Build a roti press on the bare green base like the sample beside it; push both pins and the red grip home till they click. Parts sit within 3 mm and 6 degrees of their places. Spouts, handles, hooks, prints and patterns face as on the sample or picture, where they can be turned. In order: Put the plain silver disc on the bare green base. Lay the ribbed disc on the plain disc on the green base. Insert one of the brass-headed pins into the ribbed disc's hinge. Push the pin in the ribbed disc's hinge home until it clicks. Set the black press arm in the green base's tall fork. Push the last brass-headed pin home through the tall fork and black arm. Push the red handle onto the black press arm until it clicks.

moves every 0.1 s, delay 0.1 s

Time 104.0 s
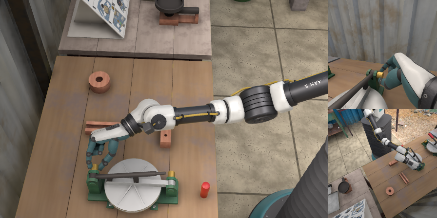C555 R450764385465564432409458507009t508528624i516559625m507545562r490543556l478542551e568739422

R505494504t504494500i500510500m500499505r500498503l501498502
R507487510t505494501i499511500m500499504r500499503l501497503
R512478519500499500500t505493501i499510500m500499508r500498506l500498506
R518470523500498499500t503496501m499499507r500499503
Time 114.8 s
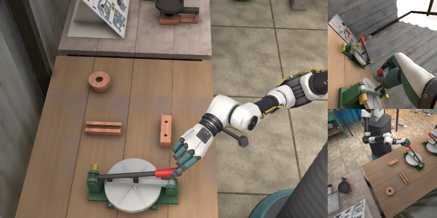C555 R508751375435562456481431431009t518531624i516564624m506545563r489543556l478541551e608760452

R487505500
R486506500
R485506500
R485506500
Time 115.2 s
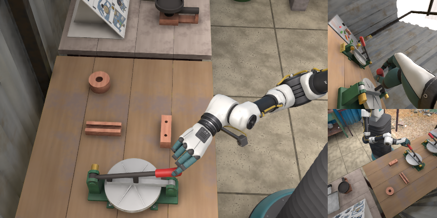C555 R507751375435562456481431431009t520531624i516564624m506545563r489543556l478541551e607760452

R497501499500501500500
R498502499
hold
hold
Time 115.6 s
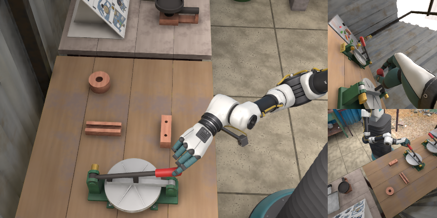C555 R508751375435562456481431431008t520531624i516564624m506545563r489543556l478541551e607760452

R495502499501501500500
hold
R496502499501501500500
R501501499
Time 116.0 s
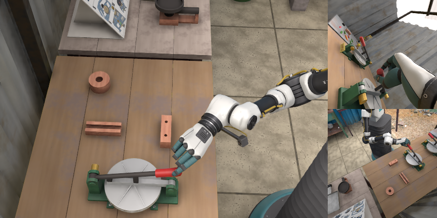C555 R508751375435562456481431431008t520531624i516564624m506545563r489543556l478541551e608760452

R504500499
hold
R502499498
hold
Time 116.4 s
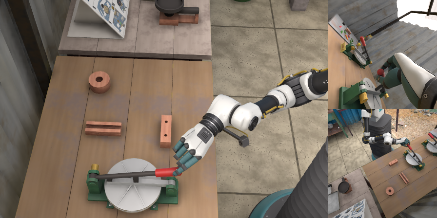C555 R508751375435562457480431430008t517532624i515564624m506545563r489543556l478541551e609760452

hold
hold
hold
Rt506540478
R502499499
